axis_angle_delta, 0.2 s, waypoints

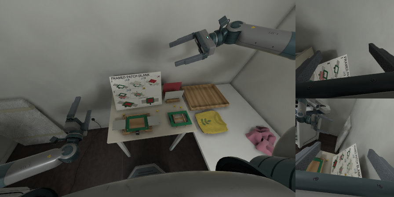R 608 -213 601, 11 93 -35, 98 -3 22, 128. L 532 325 351, 100 1 0, 0 0 100, 128. Base. Head -8 51. Camera 130 -11 856, 62 -9 -78, -14 -99 0

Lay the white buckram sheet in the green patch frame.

right position: 3.8 -1.8 -1.4; rotation: 0.49 0.65 -0.59 27.8
left position: 0.0 0.0 0.0
base: 0.0 0.0 0.0
